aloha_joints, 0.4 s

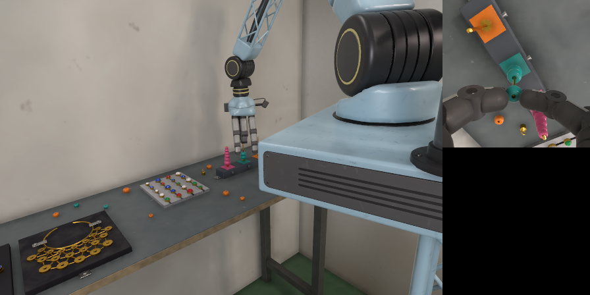R joints 49 43 24 112 -33 31 -134, 588 -306 117, 1 -1 -100, -67 74 -1, 11, tips 0 -20 158, 30 94 176, 0 13 160, -30 95 177. Torso joints 610. Base. Camera -55 582 457, 62 -72 -31, -77 -63 -7
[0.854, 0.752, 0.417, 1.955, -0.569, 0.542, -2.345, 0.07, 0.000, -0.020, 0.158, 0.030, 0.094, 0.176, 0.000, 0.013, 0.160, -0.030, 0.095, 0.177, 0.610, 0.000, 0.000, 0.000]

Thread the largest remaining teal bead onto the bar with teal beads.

[0.825, 0.804, 0.379, 1.948, -0.601, 0.492, -2.317, 0.00, 0.000, -0.016, 0.156, 0.030, 0.094, 0.176, 0.000, 0.007, 0.157, -0.030, 0.094, 0.177, 0.611, 0.000, 0.000, 0.000]
